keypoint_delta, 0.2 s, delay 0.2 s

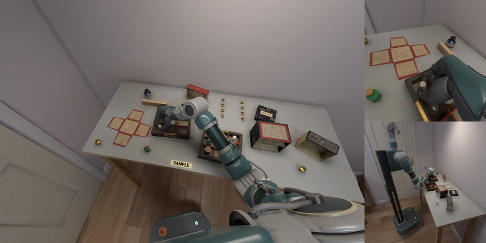R -101 596 381, -41 87 -27, -57 -1 82, 8, tips 15 30 124, 15 62 126, 6 43 69, -10 41 62, -21 40 56. Base. Camera 636, 0 83 56, 100 0 0

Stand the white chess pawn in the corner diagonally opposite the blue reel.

R500497500503500496498500504t500499500i499504500m500500502r500500502l500499501
